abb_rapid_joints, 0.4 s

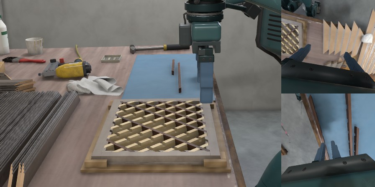R joints 77 105 -90 97 -88 77 -98, 278 -598 75, 1 -1 -100, 100 -1 1, 20. L joints 1 96 22 114 106 -108 27, 328 420 266, 0 -1 -100, 1 100 -1, 110. Torso joints 364. Base. Camera 379 1240 516, 8 -95 -30, -100 -7 -4
T_ROB_R: MoveAbsJ [77.0,105.0,-90.1,96.7,-88.5,76.6,-98.1], vmax, fine, tool0;
T_ROB_R: g_MoveTo 20.1;
T_ROB_L: MoveAbsJ [1.1,95.9,21.8,114.3,105.8,-107.8,27.5], vmax, fine, tool0;
T_ROB_L: g_MoveTo 110.0;
Set_torso [363.9];
Set_base [0.0,0.0,0.0];

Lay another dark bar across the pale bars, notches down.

T_ROB_R: MoveAbsJ [75.7,107.3,-92.0,98.5,-88.4,73.5,-98.2], vmax, fine, tool0;
T_ROB_L: MoveAbsJ [1.1,96.0,21.8,114.2,105.8,-107.7,27.4], vmax, fine, tool0;
Set_base [0.0,0.1,0.0];
